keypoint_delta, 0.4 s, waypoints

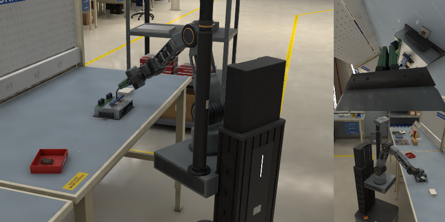R -206 598 1915, -87 50 -3, 50 86 -7, 4. Base. Camera 700, 0 35 94, 100 -1 0

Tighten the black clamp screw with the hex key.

R529499438521505595514497587 B500500500
